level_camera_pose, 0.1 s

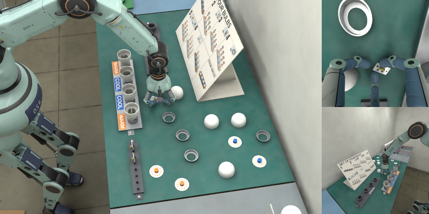R -33 1264 1030, 0 100 0, -90 0 43, 25, tips 0 -20 131, 18 9 132, -19 9 132. Base. Camera 1265, -2 78 62, 100 2 0
R492816507500600500410500543025t500500500i500500500m500500500 B500500500

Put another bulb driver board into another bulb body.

R492815507500600500410500543010t500499500i495499498m505499498
